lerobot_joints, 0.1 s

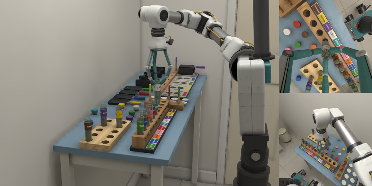R joints 128 56 -101 112 -68 98 120, 428 -198 1047, 0 0 -100, -45 90 0, 22, tips 0 -16 198, 15 9 198, -16 9 199. Torso joints 272. Base. Camera 96 1334 1467, 25 -92 -29, -97 -26 0
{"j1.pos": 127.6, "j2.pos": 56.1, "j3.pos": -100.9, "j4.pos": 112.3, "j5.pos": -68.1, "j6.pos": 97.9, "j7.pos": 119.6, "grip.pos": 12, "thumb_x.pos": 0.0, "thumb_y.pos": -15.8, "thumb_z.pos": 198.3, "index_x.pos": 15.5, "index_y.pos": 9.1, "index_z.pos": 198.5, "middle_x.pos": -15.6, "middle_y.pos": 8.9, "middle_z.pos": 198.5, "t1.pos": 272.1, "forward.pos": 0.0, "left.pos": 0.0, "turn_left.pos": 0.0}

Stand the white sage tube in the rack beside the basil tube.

{"j1.pos": 126.5, "j2.pos": 56.5, "j3.pos": -101.4, "j4.pos": 113.6, "j5.pos": -69.5, "j6.pos": 96.5, "j7.pos": 120.5, "grip.pos": 4, "thumb_x.pos": 0.0, "thumb_y.pos": -2.2, "thumb_z.pos": 193.9, "index_x.pos": -2.8, "index_y.pos": -2.5, "index_z.pos": 190.9, "middle_x.pos": 2.9, "middle_y.pos": -2.5, "middle_z.pos": 190.9, "t1.pos": 272.2, "forward.pos": 0.1, "left.pos": -0.1, "turn_left.pos": 0.0}
